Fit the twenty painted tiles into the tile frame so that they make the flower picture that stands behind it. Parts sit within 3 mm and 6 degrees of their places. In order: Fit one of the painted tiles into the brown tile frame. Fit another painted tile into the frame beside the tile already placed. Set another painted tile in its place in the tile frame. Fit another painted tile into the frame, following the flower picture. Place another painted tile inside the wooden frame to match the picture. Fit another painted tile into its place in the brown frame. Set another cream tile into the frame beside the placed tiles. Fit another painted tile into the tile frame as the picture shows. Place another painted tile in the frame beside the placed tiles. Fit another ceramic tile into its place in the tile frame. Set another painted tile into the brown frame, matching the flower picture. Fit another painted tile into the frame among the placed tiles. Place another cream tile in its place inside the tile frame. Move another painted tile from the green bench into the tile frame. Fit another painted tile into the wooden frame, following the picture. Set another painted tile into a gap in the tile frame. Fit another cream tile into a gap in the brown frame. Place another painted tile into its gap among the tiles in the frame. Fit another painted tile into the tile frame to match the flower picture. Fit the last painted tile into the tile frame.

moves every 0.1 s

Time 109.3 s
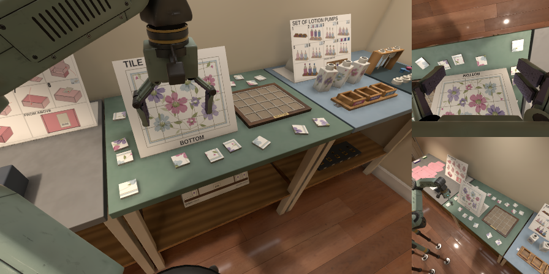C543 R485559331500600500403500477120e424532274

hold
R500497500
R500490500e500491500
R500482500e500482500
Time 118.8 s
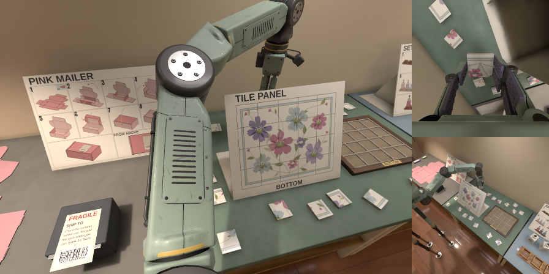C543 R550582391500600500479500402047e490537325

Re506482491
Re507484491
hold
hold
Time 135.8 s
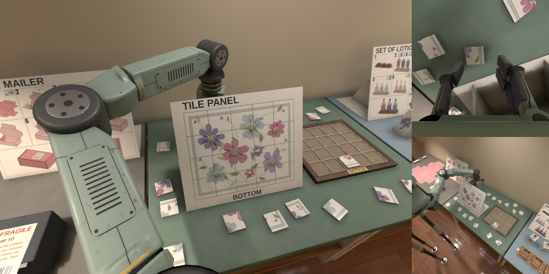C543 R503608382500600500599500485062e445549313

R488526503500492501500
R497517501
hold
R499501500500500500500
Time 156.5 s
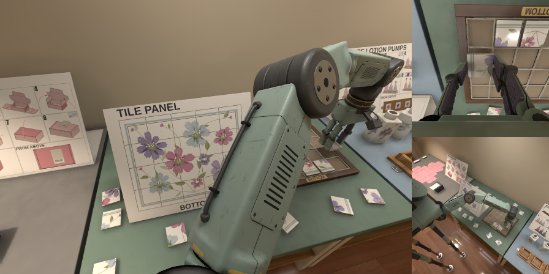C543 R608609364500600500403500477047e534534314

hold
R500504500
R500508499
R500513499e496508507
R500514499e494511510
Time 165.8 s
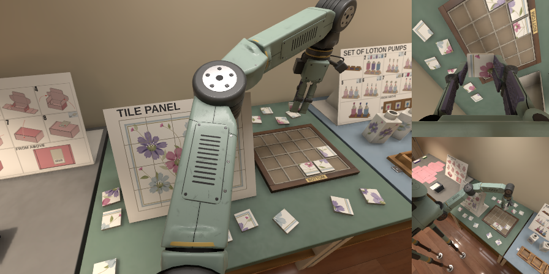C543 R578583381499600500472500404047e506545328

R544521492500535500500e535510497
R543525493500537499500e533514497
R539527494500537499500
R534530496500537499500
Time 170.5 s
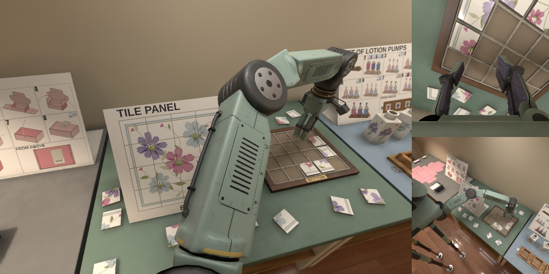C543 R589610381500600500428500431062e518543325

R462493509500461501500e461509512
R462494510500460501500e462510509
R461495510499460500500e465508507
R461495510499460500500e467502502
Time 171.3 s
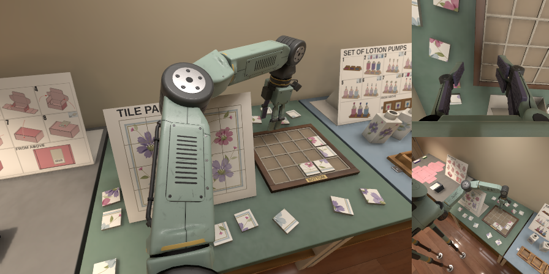C543 R556605389500600500536500407062e489546329

R462498509499461500500e475502498
R463499509499461500500
R462500509500460501500e478500496
R461500509500460501500e477504496
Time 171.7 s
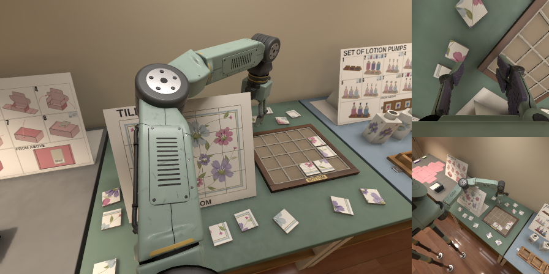C543 R540605393500600500582500442062e478546327

R462500509500460500500e478502495
R461501510500460500500
R463502509500461500500
R466504508500464500500
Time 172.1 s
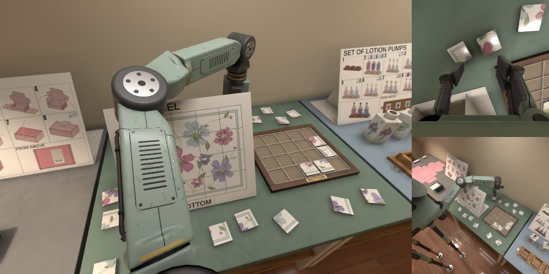C543 R524605397500600500600500497062e469546325

R468505507500467501500e485503496
R477506505500476501500e488509499
R486507503500485500500e491509500
R493505502500493500500
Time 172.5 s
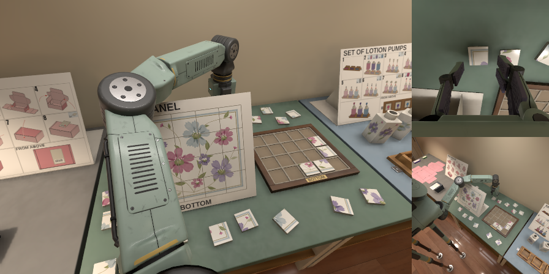C543 R513608399500600500594500534062e464548324

hold
hold
hold
Re503494499
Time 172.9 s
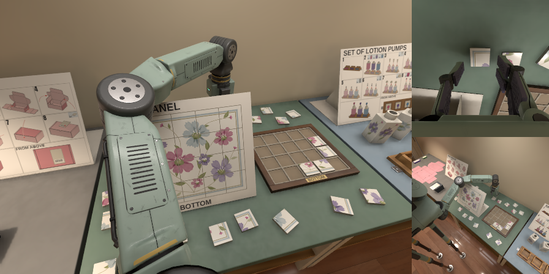C543 R513608399500600500594500535062e464549324

Re506484496
Re510477494
Re513475494
Re514477494
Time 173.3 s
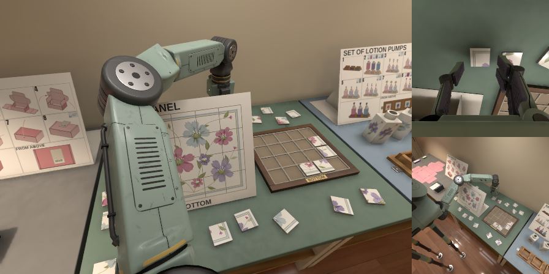C543 R513608399500600500594500535062e467540322

Re516478494
Re516480494
hold
Re505494498
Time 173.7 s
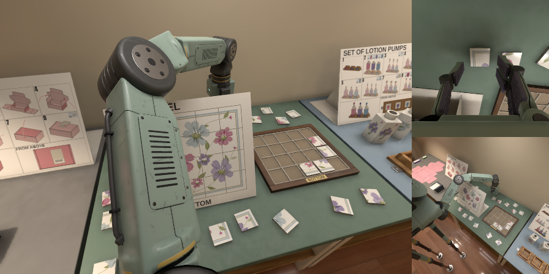C543 R513608399500600500594500535062e473533320

hold
hold
hold
R500512500e495508503
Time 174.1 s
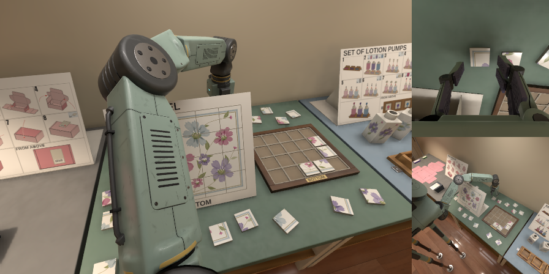C543 R513608399500600500594500535062e474532319

R500524500e491516506
R500529500e489519507
R500524500e490519507
R500516499e491515505
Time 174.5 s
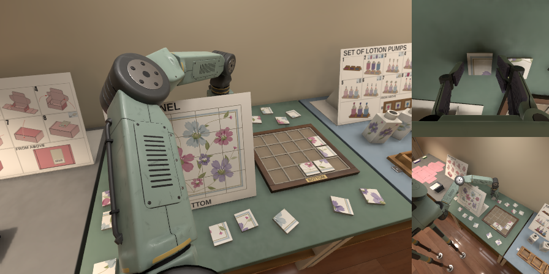C543 R513619399500600500594500535062e470539322

R500507500500500500482e494509502
hold
R500500500
hold
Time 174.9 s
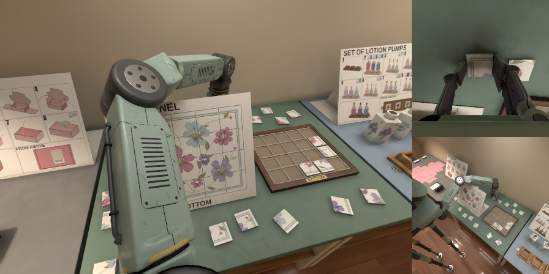C543 R513621399500600500594500535048e468542323

hold
hold
R501499500
R503493498500503500500e498501500
R507485496500507500500e495503500
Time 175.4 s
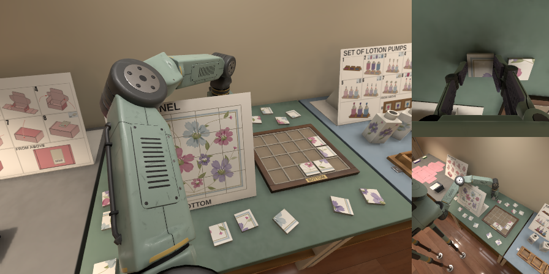C543 R513619399500600500594500533047e468542323

R516479491500516500500e494507501
R526475486500524500500e495512503
R533474483500530500500e499514505
R536473481500534500500e506506505
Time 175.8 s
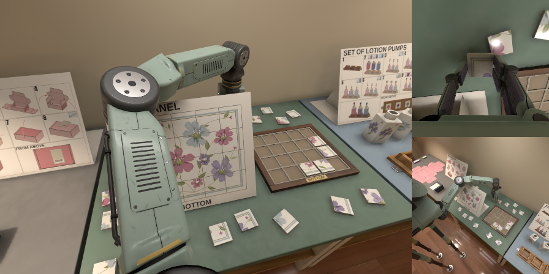C543 R523609394500600501600500502047e466546324

R537475480499535500500
R538476479499535500500
R539477480499535500500
R541478480500536499500
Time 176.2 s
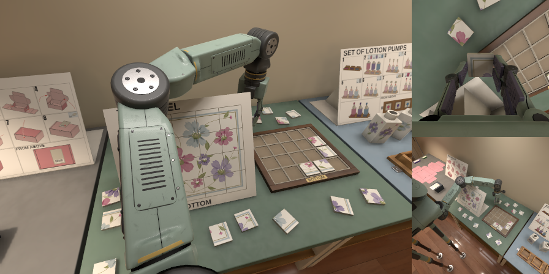C543 R539599385500600500587500451047e473544325

R541481479500536499500
R542484479500537500500
R543488479500536500500
R543491479500536500500
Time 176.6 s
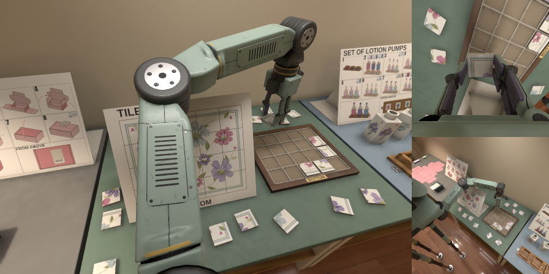C543 R557592376500600500549500413047e483543327

R543495480500536500500
R544498480500536500500
R544502480499537500500
R544506480500537499500
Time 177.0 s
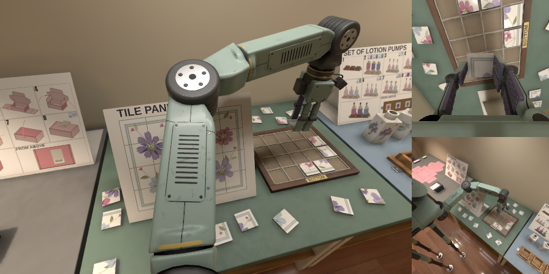C543 R576590367499600500497500400047e497545329

R542510481500536499500
R541512482500536499500
R540516482500537500500
R538518483500537500500e530508497
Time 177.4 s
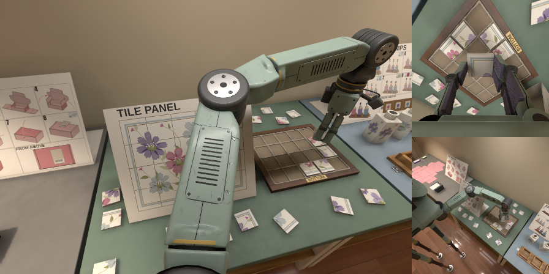C543 R594596359500600500446500416047e510550329

R535521484500538499500e528508497
R531522486500537499500
R525526487500536499500
R519526490500532499500
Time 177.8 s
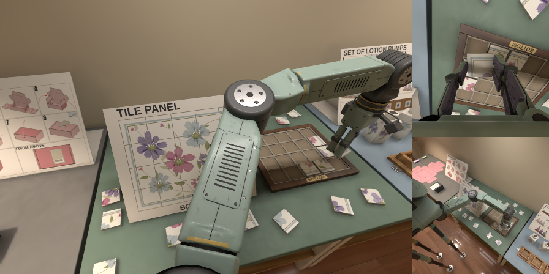C543 R608606353500600500410500457047e521555328

R511524494500521500500
R505520497500511500500
R501511499
hold
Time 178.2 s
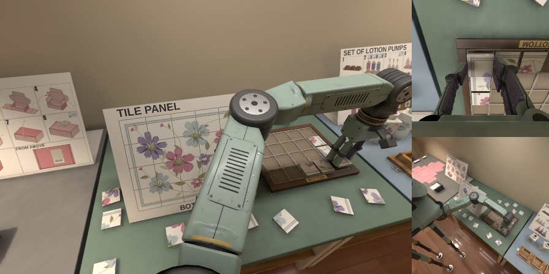C543 R611614351500600500403500477047e524559329

hold
hold
R500500500
Re500487497
